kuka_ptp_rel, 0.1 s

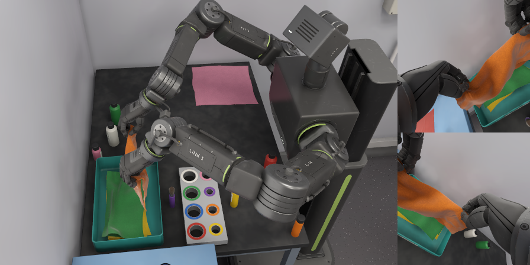R joints 122 10 -110 84 -93 69 -104, 575 32 238, 0 -1 -100, 100 0 0, 0, tips 16 51 96, 18 58 105, 4 57 104, -10 53 102, -24 54 92. L joints 129 43 -119 101 86 -63 58, 576 188 238, -1 0 -100, -100 0 1, 0, tips 16 -42 100, 19 -52 106, 4 -45 104, -11 -41 102, -24 -44 92. Torso joints 610. Base. Camera 511 849 1107, -10 -67 -73, -99 12 3

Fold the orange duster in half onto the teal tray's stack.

R: PTP_REL {A1 -0.07, A2 -0.02, A3 -0.06, A4 0.03, A5 -0.08, A6 -0.06, A7 0.08}
L: PTP_REL {A1 -0.08, A2 0.02, A3 -0.05, A4 0.05, A5 -0.11, A6 0.09, A7 0.08}
